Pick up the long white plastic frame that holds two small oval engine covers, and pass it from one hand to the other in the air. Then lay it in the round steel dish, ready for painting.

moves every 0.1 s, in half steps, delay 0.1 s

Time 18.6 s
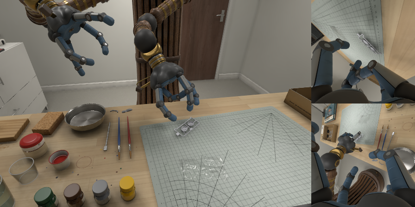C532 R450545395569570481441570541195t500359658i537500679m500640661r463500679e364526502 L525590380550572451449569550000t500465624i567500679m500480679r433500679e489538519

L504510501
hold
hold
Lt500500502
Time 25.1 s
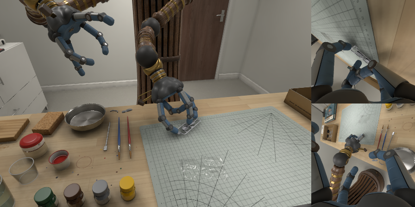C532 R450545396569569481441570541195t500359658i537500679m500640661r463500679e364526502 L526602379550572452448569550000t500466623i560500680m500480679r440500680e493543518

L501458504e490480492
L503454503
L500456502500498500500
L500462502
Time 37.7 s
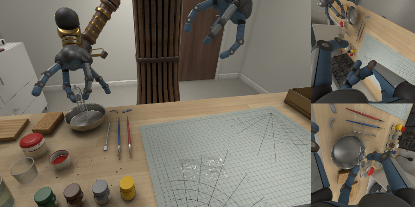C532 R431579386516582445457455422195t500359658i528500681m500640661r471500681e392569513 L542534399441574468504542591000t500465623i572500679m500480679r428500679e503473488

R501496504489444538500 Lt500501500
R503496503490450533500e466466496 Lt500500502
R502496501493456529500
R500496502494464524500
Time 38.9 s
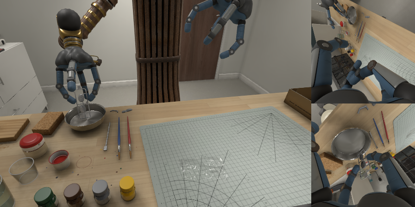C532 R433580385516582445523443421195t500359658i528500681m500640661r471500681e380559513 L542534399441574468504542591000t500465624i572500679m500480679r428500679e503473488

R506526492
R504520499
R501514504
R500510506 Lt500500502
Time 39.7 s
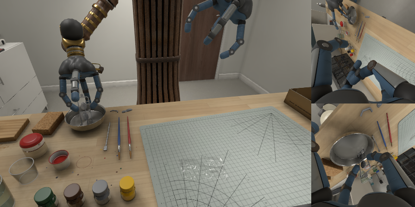C532 R433588385516582445523443421195t500359658i528500681m500640661r471500681e382562514 L542534399441574468504542591000t500465624i572500679m500480679r428500679e503473488

R498506517502500501500
R499510519504500501500 Lt500500501
R498512517504500501500 Lt500499501
R498514515504500501500
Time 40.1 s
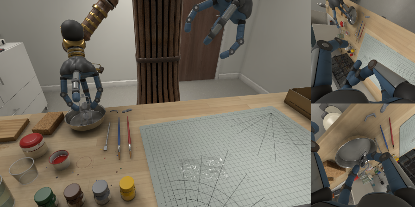C532 R432590388516583447523444420195t500359658i528500680m500640661r471500681e382563517 L542534399441574468504542591000t500466622i572500679m500480679r428500679e503473488

R497514513504500501500 Lt500500501
R499516511504500501500 Lt500500499
R500518508
R500518506502500501500
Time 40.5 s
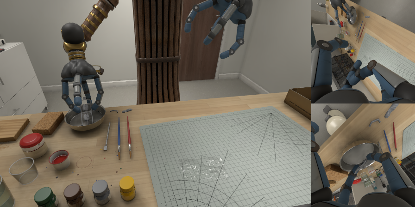C532 R432594391516585449524447419195t500359658i528500680m500640661r471500681e383565519 L542534399441574468504542591000t500465622i572500679m500480679r428500679e503473488

R501516506505500503500 Lt500500501
R501516504 Lt500500502
R501516504502500501500
R501512504 Lt500500502
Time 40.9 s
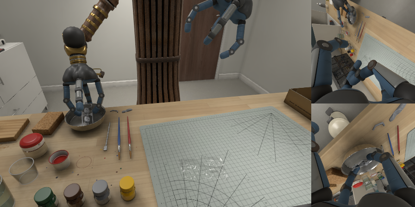C532 R432598391515586451525449417195t500359658i528500680m500640661r471500681e383565518 L542534399441574468504542591000t500465623i572500679m500480679r428500679e503473488

R501506504 Lt500500498
hold
hold
R502496501 Lt500501500
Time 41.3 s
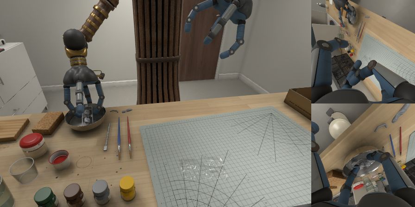C532 R431600391515586452525450417195t500359658i528500680m500640661r471500681e384566519 L542534399441574468504542591000t500465621i572500679m500480679r428500679e503473488

Lt500500502
hold
Ri502500500r498500500
Lt500500499
Ri502500500r498500500
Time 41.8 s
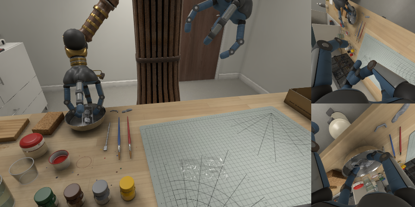C532 R431600391515586452525450417195t500359658i529500681m500640661r470500681e384566519 L542534399441574468504542591000t500465623i572500679m500480679r428500679e503473488

Ri502500500r498500500
Ri502500500r498500500
Ri502500500r498500500 Lt500500502
Ri502500500r498500500
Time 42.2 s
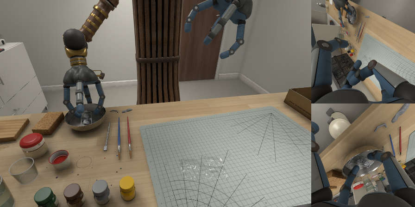C532 R431599391515586452525450417195t500359658i531500681m500640661r468500681e384566519 L542534399441574468504542591000t500465622i572500679m500480679r428500679e503473488

Ri502500500r498500500
Ri502500500r498500500 Lt500500498
Ri502500500r498500500
Ri502500500r498500500
Ri502500500r498500500
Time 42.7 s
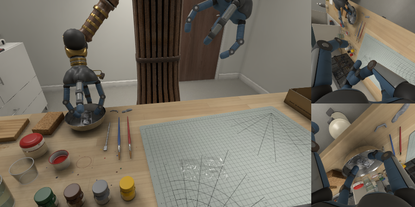C532 R431599391514586452525450417195t500359658i533500680m500640661r466500681e384566519 L542534399441574468504542591000t500465622i572500679m500480679r428500679e503473488

Ri502500500 Lt500500502
R503490503i502499500e494488491
R503474503r500500499 Lt500500502
R500458502i502499500 Lt500501498
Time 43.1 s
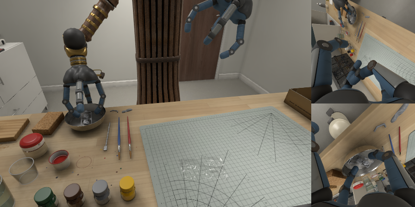C532 R432597391514586452525450417195t500359658i535500680m500640661r464500680e382564518 L542534399441574468504542591000t500465624i572500679m500480679r428500679e503473488

R500448502
R502446501i500500499r501500499
R502446501
R502458501i499501499 Lt500499501
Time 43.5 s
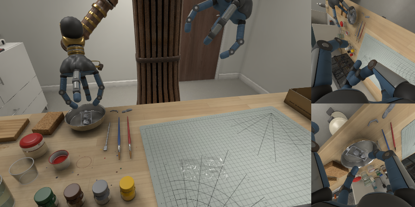C532 R431586391514586452525450417195t500359658i535499679m500640661r465500679e380560515 L542534399441574468504542591000t500466621i572500679m500480679r428500679e503473488

Lt500499500
R500494502500500500500 Lt500499501
Lt500500499
hold
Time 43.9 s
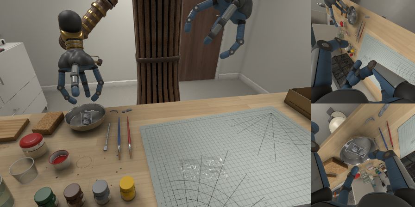C532 R431584391514586452524450417195t500359658i535500679m500640661r465500679e380559514 L542534399441574468504542591000t500465622i572500679m500480679r428500679e503473488

R500484508498500500500t500532517i555500500m500454519r445500500
R497456519493500498500t500546521i559500501m500457519r441500501e486494510 Lt500500501
R493436529491500496500t500531516i558500498m500468514r441500498e480492517 Lt500500502
R494428533489500497500t500508505i535500496m500498503r464500496e482494519
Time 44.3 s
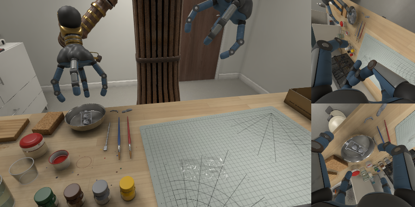C532 R431578393515585449524447419191t500393676i581500682m500604678r419500682e378559515 L542534399441574468504542591000t500465622i572500679m500480679r428500679e503473488

R495432530489500497500t500494502i522500498m500508501r478500498 Lt500500502
R496440526491500498500t500495501i512500499 Lt500501499
R495450520493500498500t500496500m500503500r496500500
R496458517493500498500
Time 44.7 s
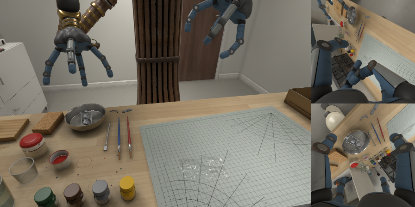C532 R429563400517580442522440423195t500390679i610500679m500610679r390500679e375558520 L542534399441574468504542591000t500466622i572500679m500480679r428500679e503473488

R499470513t500500499
Rt500501500 Lt500499501
R503496503 Lt500499500
Lt500499501
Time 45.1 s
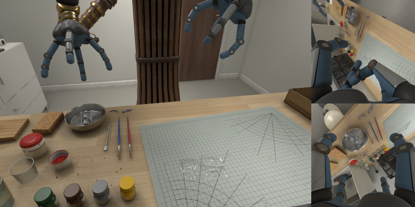C532 R429559401517579441522439424195t500390679i610500679m500610679r390500679e374558521 L542534399441574468504542591000t500465623i572500679m500480679r428500679e503473488

Lt500500499
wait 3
Lt500500502
hold
hold
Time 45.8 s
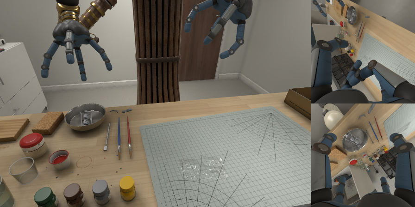C532 R429559401518579441522439424195t500390679i610500679m500610679r390500679e374558521 L542534399441574468504542591000t500465622i572500679m500480679r428500679e503473488

Lt500500498
hold
hold
Lt500500501
Lt500500502
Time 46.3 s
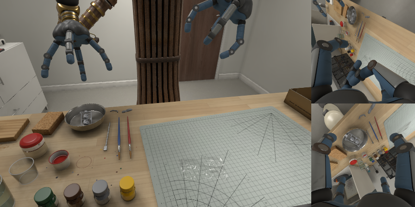C532 R429560401518579441522439424195t500390679i610500679m500610679r390500679e374558521 L542534399441574468504542591000t500465621i572500679m500480679r428500679e503473488

hold
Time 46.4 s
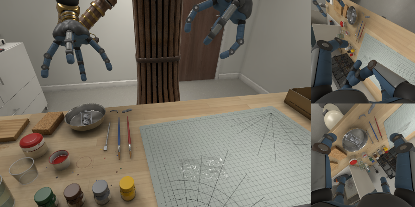C532 R429560401518579441522439424195t500390679i610500679m500610679r390500679e374558521 L542534399441574468504542591000t500465622i572500679m500480679r428500679e503473488

Lt500500502
Lt500501499
hold
hold
hold
Lt500499501
Lt500499500
Lt500499501
Lt500500499
hold
hold
hold
Lt500500502
hold
hold
Lt500500498
hold
hold
Lt500501500
Lt500500502
hold
hold
Lt500500498
hold
hold
Lt500500501
Lt500500502
hold
Lt500500502
Lt500500499
hold
hold
hold
Lt500500502
hold
Lt500500502
Lt500501498
hold
hold
hold
Lt500499501
Lt500499500
Lt500499501
Lt500500499
hold
hold
Lt500500501
Lt500500502
hold
Lt500500502
Lt500500498
hold
hold
Lt500501500
Lt500500502
hold
hold
Lt500500499
hold
hold
hold
Lt500500502
hold
hold
Lt500500498
hold
hold
hold
Lt500500502
hold
Lt500500502
Lt500501498
hold
hold
hold
Lt500499501
Lt500499500
Lt500499501
Lt500500499
Lt500501500
hold
Lt500500501
hold
hold
Lt500500501
Lt500500499
hold
hold
hold
Lt500500502
hold
hold
Lt500500499
hold
hold
hold
Lt500500502
hold
Lt500500502
Lt500501498
hold
hold
hold
Lt500499501
Lt500499500
Lt500499501
Lt500500499
hold
hold
Lt500500501
Lt500500502
hold
Lt500500502
Lt500500498
hold
hold
Lt500501500
Lt500500502
hold
hold
Lt500500499
hold
hold
hold
Lt500500502
hold
hold
Lt500500498
hold
hold
hold
Lt500500502
hold
Lt500500502
Lt500501498
done
